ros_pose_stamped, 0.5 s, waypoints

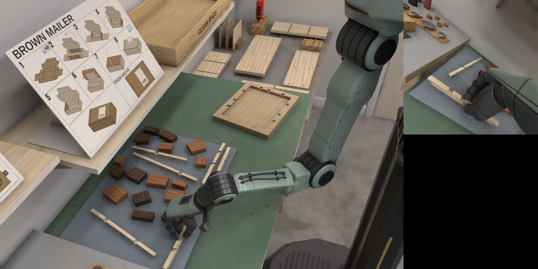R 481 330 40, 0 0 -100, 100 -2 0, 6, tips 19 44 148, 31 69 150, 8 70 150, -13 50 70. Base. Camera 122 996 1050, 30 -71 -64, -93 -36 -3
pose: {position: {x: 0.4806, y: 0.3305, z: 0.0395}, orientation: {x: -0.715, y: -0.699, z: -0.002, w: 0.000}}
gripper: {position: 0.0063}
thumb: {thumb_x: 0.0195, thumb_y: 0.0439, thumb_z: 0.1483}
index: {index_x: 0.0312, index_y: 0.0691, index_z: 0.1501}
middle: {middle_x: 0.0076, middle_y: 0.0695, middle_z: 0.1498}
ring: {ring_x: -0.0134, ring_y: 0.0499, ring_z: 0.0701}
base: {forward: 0.0000, left: 0.0000, turn_left: 0.000}

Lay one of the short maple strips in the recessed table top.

pose: {position: {x: 0.4775, y: 0.2742, z: 0.0678}, orientation: {x: -0.760, y: -0.650, z: -0.003, w: 0.000}}
gripper: {position: 0.0000}
thumb: {thumb_x: 0.0216, thumb_y: 0.0651, thumb_z: 0.1402}
index: {index_x: 0.0289, index_y: 0.0575, index_z: 0.1460}
middle: {middle_x: 0.0071, middle_y: 0.0590, middle_z: 0.1451}
ring: {ring_x: -0.0134, ring_y: 0.0508, ring_z: 0.0677}
